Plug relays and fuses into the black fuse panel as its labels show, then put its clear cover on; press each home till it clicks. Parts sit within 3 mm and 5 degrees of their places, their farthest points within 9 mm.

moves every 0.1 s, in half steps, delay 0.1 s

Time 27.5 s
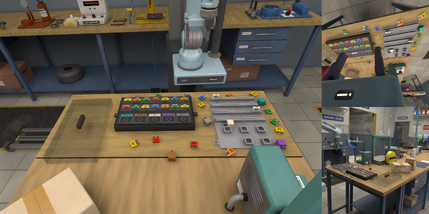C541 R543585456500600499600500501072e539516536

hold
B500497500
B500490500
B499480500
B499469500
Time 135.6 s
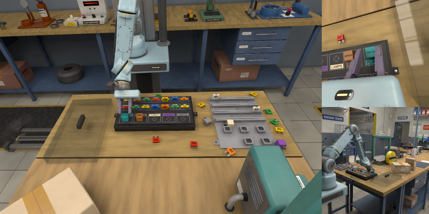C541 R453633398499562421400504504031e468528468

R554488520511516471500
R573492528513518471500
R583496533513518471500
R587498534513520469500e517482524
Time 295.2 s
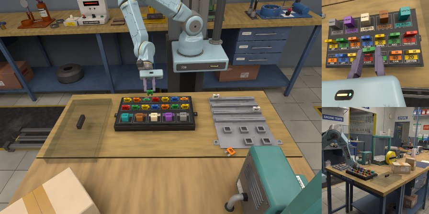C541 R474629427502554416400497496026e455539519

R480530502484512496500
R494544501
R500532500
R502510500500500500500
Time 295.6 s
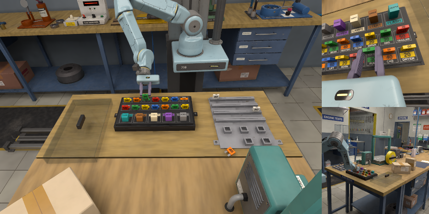C541 R471636428498548412400499502026e449549519

R502500500
hold
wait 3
R500502500
R498504500
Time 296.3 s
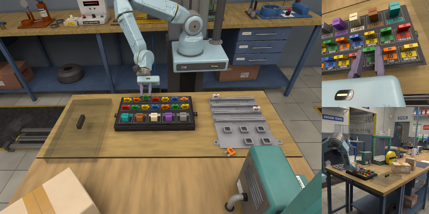C541 R471636428498548412400499502026e449550519

R498506500
R500508500
R500508500
R500510500
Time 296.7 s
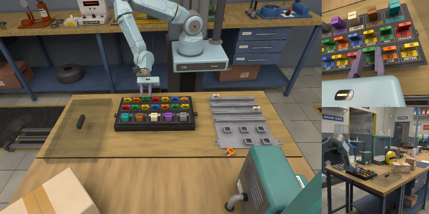C541 R471638428498548412400499502026e448551519

R500512500
R500514500
R500512500
R500514498
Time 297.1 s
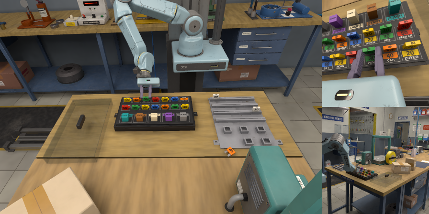C541 R471639428498547412400499502026e447553519

R500518498
R500520498
R500514498
hold
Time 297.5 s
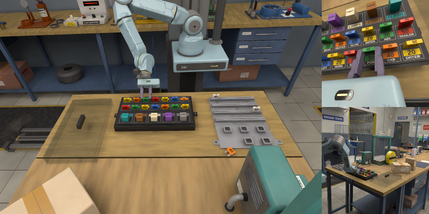C541 R471640428498547412400499502026e446555519

hold
R498508498
R498504498504500500510
R498504498504500500503
R498502498
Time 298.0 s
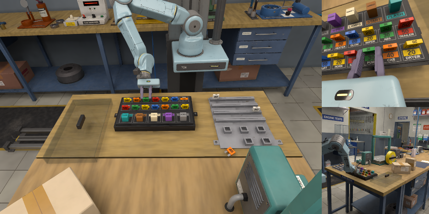C541 R471641428498548412400499502032e447554519

hold
hold
hold
R500474500
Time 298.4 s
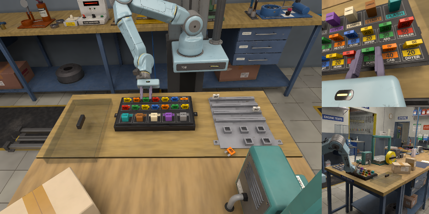C541 R471641428498548413400499502029e447554518

R502452500e523448507
R513458493508498505500e536438486
R524476480515494508505e549438459
R540486466523490512500
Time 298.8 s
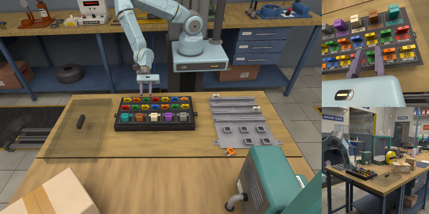C541 R473633426498552414400497501029e454542515

R557490456528488517500
R566494451530486517500
R564492450531484515500
R561492452529484515500
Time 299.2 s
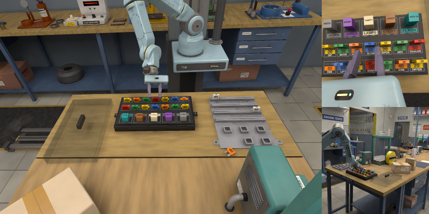C541 R485631417499568427402486489034e476527496

R557496456527486515500
R555498458525486515500
R553496459523484512500
R553496459523484512500
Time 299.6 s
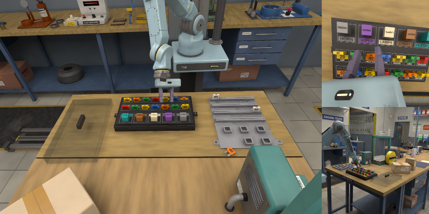C541 R496630408499579439405480476034e494522484

R553498459523484514500
R555498458523482514500
R559498456523480514500e599512456
R561500454522478516500e591520457
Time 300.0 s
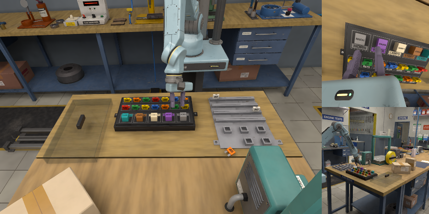C541 R510629398497589455413476458034e521522471

R563506452522478518500e587530457
R566514451522476520500e581540456
R564518450520476520500
R564518450518476522500
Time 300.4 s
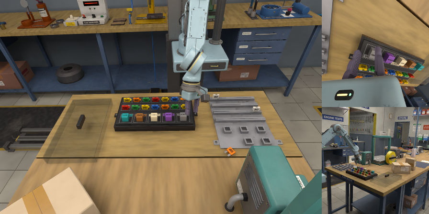C541 R524631387491595470426473439034e539530462

R566518451516474522500
R566520449514474524500
R562520450514476524500
R564520450511474525500
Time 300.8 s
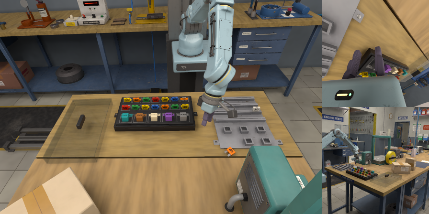C541 R538635376479595478444470423034e554544454

R564520450509474525500
R566520451509476525500
R561522452509478525500
R559522454509478525500
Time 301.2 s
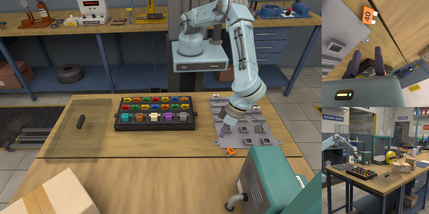C541 R552640366465592481465469412034e566562448

R548522461508480523500
R535528472506484519500
R522524482514470518500
R509512493532440517500
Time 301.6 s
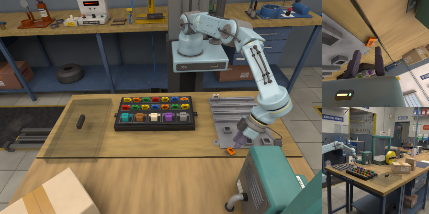C541 R562645358453586481485471406034e571581445

R500502498544420517500
R498500498548412519500
R500500498542424517500
R502498500523458508500
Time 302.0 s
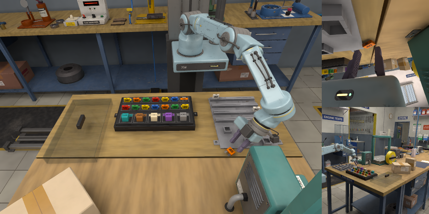C541 R562646358453586481543503410034e569582445

hold
hold
R500500500
hold
hold
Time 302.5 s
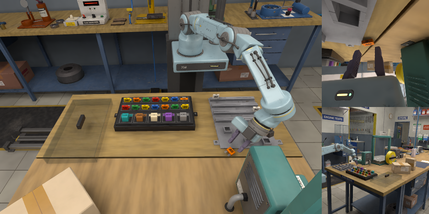C541 R562646358453586481553510415034e569582445

R496512500502500502500
R492522497
R490524497
R490518497
R494512499
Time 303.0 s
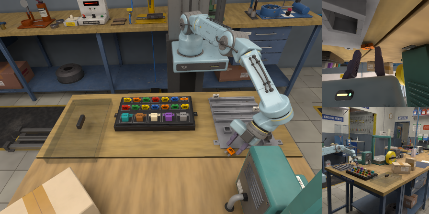C541 R561650357452586481552511416034e568586444

R496510500
R498504500
hold
hold
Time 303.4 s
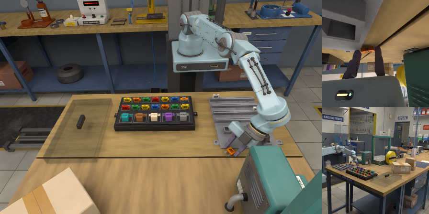C541 R560651357452586481552511415034e568587444

R500500500502500500482
hold
hold
hold
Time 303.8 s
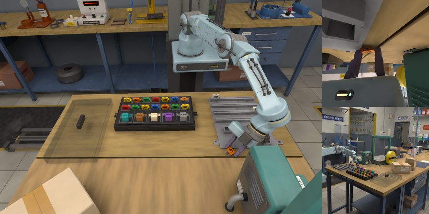C541 R560652357452586482552512416027e567588443

hold
hold
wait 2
R500486500
R500472502
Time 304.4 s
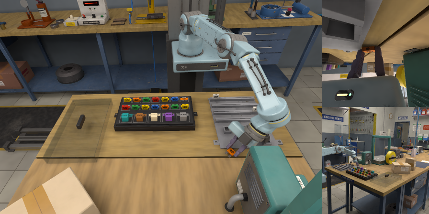C541 R560651357452586482552512416026e567587444

R493466513500498496500
R485468527501494492500
R480472540501492490500
R477482548503492490500e478402522
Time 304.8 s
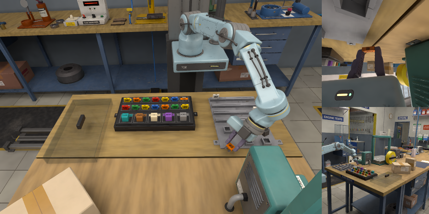C541 R558644361456588481555509417026e567568447

R472484551503492490500
R468482559503490488500
R465480569501486486500
R462480576499484488500
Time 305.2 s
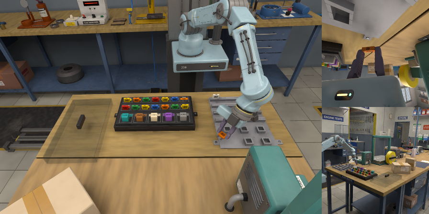C541 R551640373465591479562506422026e560548453

R457480580499484490500
R459482580497482492500
R460482578494482495500
R460482578492482501500
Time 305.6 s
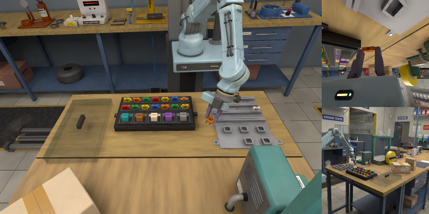C541 R542636390475593472572499431026e552530463

R460484576489484505500
R462486572489486507500
R465490569489488509500
R465496567491488509500
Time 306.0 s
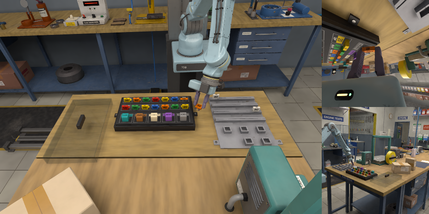C541 R534633406475589462580496440026e560521473

R467500563491490509500
R468504559491492509500
R475512548491492509500
R480522534491494509500
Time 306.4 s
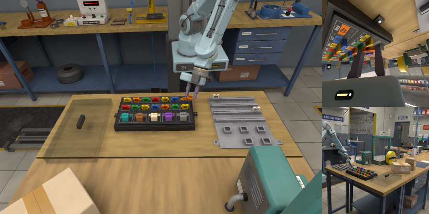C541 R527633420473584454585498447026e576525477

R490532519
R497536506
R498524500
hold
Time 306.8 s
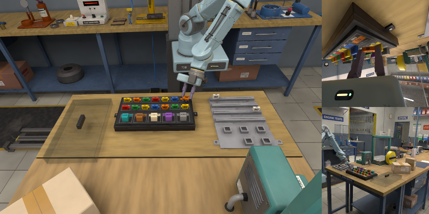C541 R525640423471582451586499448026e582534472

hold
hold
hold
R500502500501498506500
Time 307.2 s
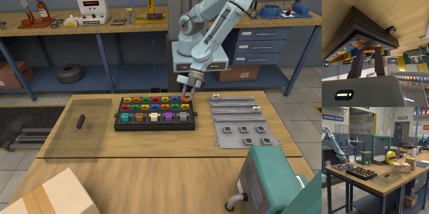C541 R525641423471582451586499448026e582534472

R500506500504498515500
R500508498506498515500
R500508498505498509500
R498508500
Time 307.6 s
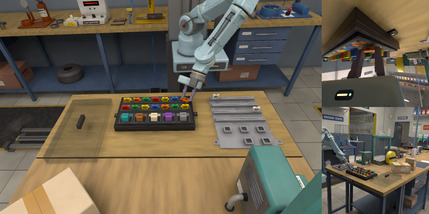C541 R525642423465581453586508450026e588538472

R500508500
R500510500
R500510500
R500500500
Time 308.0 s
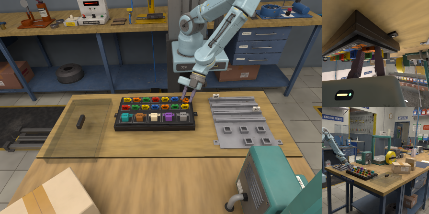C541 R525643423465581453586508450026e588539472

hold
hold
hold
hold
hold
